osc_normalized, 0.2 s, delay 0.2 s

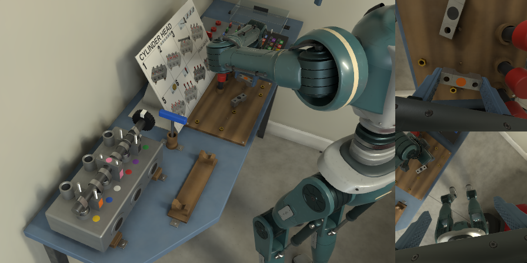R 342 -86 416, 0 0 -100, 0 -100 0, 110. L 498 55 38, 0 0 -100, 91 42 0, 65. Base. Camera -415 815 942, 59 -37 -72, -47 -88 7

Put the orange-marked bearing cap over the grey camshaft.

[0.000, 0.000, 0.000, 0.000, 0.000, 0.000, -1.00, -0.109, 0.194, 0.145, 0.001, 0.007, 0.024, -0.01, 0.000, 0.000, 0.000]
